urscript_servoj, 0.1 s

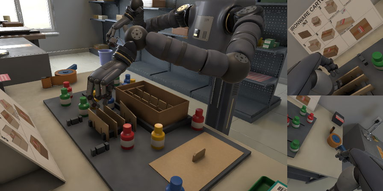R joints 55 58 -38 131 57 -98 54, 473 -246 191, 0 0 -100, 100 0 0, 96, tips 15 -12 123, 21 106 124, 4 106 125, -13 107 122, -28 104 102. L joints 62 36 -49 79 33 -75 44, 709 290 110, 9 3 -100, -96 -24 -10, 13, tips 15 -33 124, 24 -61 125, 6 -61 125, -10 -40 66, -22 -39 59. Torso joints 633. Base. Camera 824 847 386, -38 -83 -41, -91 41 3
servoj([0.9667, 1.0177, -0.6567, 2.2784, 0.9976, -1.7104, 0.9351]) # right
rq_move(0) # right
set_thumb([0.015, -0.012, 0.123]) # right
set_index([0.021, 0.106, 0.124]) # right
set_middle([0.004, 0.106, 0.125]) # right
set_ring([-0.013, 0.107, 0.122]) # right
set_little([-0.028, 0.104, 0.102]) # right
servoj([1.0787, 0.6339, -0.8551, 1.3735, 0.5766, -1.3161, 0.7625]) # left
rq_move(219) # left
set_thumb([0.015, -0.033, 0.124]) # left
set_index([0.024, -0.061, 0.125]) # left
set_middle([0.006, -0.061, 0.125]) # left
set_ring([-0.010, -0.040, 0.066]) # left
set_little([-0.022, -0.039, 0.059]) # left
set_torso([0.633])
set_base([0.000, 0.000, 0.0000])

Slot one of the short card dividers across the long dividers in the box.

servoj([0.9669, 1.0183, -0.6562, 2.2798, 0.9988, -1.7112, 0.9360]) # right
servoj([1.0562, 0.6144, -0.8599, 1.3032, 0.5481, -1.2328, 0.7502]) # left
set_index([0.024, -0.060, 0.125]) # left
set_little([-0.021, -0.039, 0.059]) # left
set_base([0.000, 0.000, 0.0002])
